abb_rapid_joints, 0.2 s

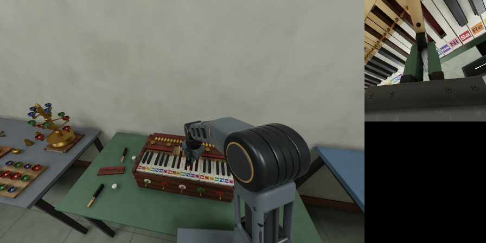R joints -20 17 113 -1 50 59, 445 139 232, 1 -1 -100, -62 -78 0, 11. Torso joints 472. Base. Camera 26 171 792, 78 4 -62, 5 -100 0
MoveAbsJ [-20.1,16.8,112.6,-0.8,50.4,59.1], vmax, fine, tool0;
g_MoveTo 11.2;
Set_torso [472.0];
Set_base [0.0,0.0,0.0];

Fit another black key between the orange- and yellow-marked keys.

MoveAbsJ [-25.2,21.4,106.1,-0.3,52.1,42.3], vmax, fine, tool0;
g_MoveTo 0.3;
Set_base [0.1,0.0,0.0];
